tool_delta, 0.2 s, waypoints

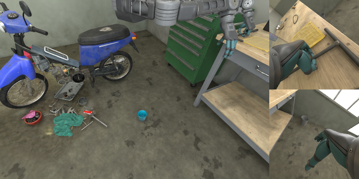R 506 386 698, 6 100 8, 12 7 -99, 96, tips 15 -12 123, 21 106 124, 4 106 125, -13 107 122. L 841 469 1050, -2 99 17, -44 -16 88, 0, tips 17 -35 106, 19 -54 108, 6 -45 63, -10 -43 56. Base. Camera 1370, 0 72 70, 100 0 0

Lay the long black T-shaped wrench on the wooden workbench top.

R501500501499500500500 L500499505t503482489i504517488m500501500r500500500 B500500500
